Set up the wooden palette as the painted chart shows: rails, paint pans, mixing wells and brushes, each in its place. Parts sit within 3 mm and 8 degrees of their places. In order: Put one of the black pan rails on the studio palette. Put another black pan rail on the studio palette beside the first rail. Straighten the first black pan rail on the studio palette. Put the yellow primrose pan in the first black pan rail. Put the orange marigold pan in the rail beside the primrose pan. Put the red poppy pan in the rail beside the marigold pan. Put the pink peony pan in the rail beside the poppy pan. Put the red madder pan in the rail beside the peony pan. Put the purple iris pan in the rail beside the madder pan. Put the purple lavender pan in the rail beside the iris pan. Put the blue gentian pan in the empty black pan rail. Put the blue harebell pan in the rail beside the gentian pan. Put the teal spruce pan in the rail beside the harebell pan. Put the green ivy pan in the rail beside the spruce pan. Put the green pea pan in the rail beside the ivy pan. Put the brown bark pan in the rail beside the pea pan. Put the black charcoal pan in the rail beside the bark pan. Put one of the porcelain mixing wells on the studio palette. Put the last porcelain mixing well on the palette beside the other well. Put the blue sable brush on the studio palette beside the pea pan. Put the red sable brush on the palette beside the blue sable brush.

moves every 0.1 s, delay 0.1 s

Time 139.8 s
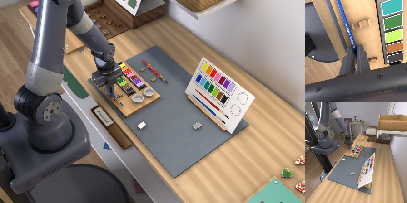C550 R452758477500600500578500562008e435620453

hold
hold
R500501499500499500508
hold
hold
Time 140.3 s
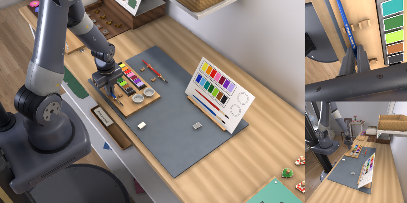C550 R452759477500600500578500562009e435620454

hold
R503490502
R510474507
R523469517500501500500
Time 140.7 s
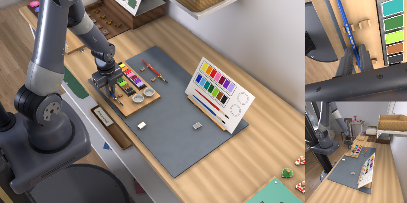C550 R453757478500600500578500563016e435620453

R540477530
R552488540500501500503
R557495543
R556500542
